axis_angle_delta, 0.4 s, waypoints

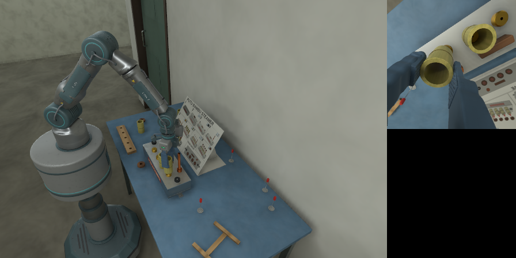R 431 -307 176, 0 0 -100, 75 66 0, 42. Base. Camera 113 -1123 1009, 39 70 -60, 88 -47 1

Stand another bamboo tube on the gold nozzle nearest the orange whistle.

position: 0.0 0.8 -0.7; rotation: -0.04 0.53 0.85 0.2; gripper: 3.3
base: 0.0 0.0 0.0
